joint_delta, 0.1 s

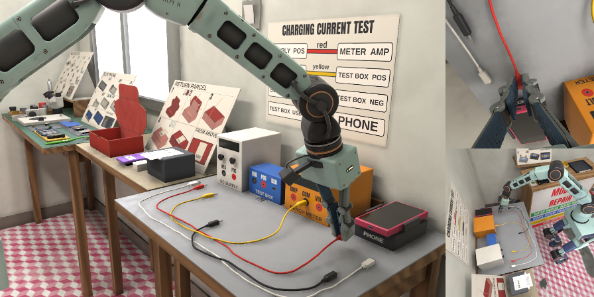R joints 28 49 2 78 10 36 -33, 659 -270 802, 34 -2 -94, 2 100 -2, 10. Torso joints 257. Base. Camera 47 -700 1152, 58 77 -25, 80 -60 -1

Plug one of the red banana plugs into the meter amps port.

R461468487514493515539496 B500500500
